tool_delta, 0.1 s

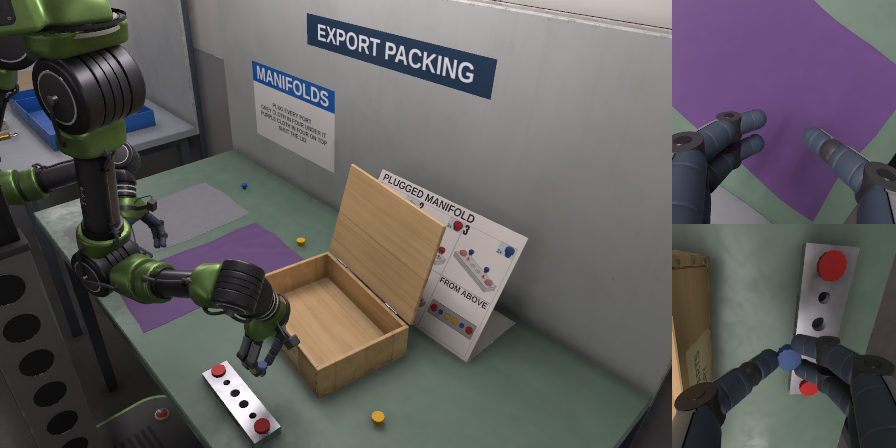R -134 770 709, -12 99 -1, -67 -9 -74, 10, tips 0 -12 145, 12 14 146, -12 15 146. L -456 766 1082, 36 93 -5, -31 7 -95, 30, tips 0 24 146, 12 -22 146, -12 -23 147. Base. Camera 871, 0 54 84, 100 -1 0

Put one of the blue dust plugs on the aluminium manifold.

R524542529509508506490t500511496i500492497m500490496 L500500500500500500501t500500500i500500500m500500500 B500500500
